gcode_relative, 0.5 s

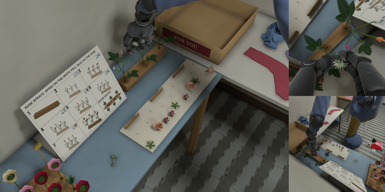R 394 -1082 190, 10 -23 -97, 95 -26 16, 5, tips 0 -15 177, 15 14 178, -15 11 177. Base. Camera 730 -60 1183, -22 -58 -78, -94 35 0

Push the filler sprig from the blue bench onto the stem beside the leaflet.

G91 G1 X0.0 Y0.0 Z0.0 A0.0 B0.0 C0.0 S43.9
M100 (thumb) 0.0 -15.6 0.0
M100 (index) 0.0 15.3 -0.1
M100 (middle) 0.0 17.3 0.5
